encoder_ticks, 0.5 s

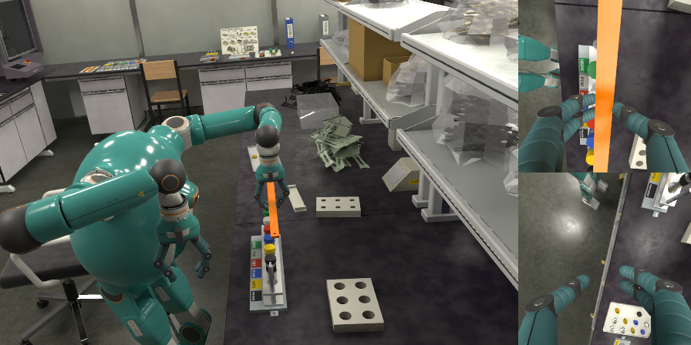R joints 81 104 -50 114 112 -100 3, 360 -398 1100, 0 0 -100, 85 53 0, 42, tips 0 -30 146, 12 29 146, -12 29 147. L joints 92 55 -64 113 -85 95 96, 410 115 994, 0 0 -100, 95 31 0, 19, tips 0 17 144, 12 -18 146, -12 -18 146. Torso joints 470. Base. Camera 798 -1118 1702, -30 86 -42, 95 29 -8
2969,3232,1484,3341,3319,913,2080,42,0,-30,146,12,29,146,-12,29,147,3099,2674,1317,3333,1084,3131,3139,19,0,17,144,12,-18,146,-12,-18,146,470,0,0,2048

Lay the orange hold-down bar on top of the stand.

2969,3231,1485,3341,3319,913,2081,42,0,-29,145,12,29,146,-12,29,147,3138,2505,1285,3219,1050,3124,3183,4,0,1,137,12,-5,142,-12,-5,141,470,0,0,2048
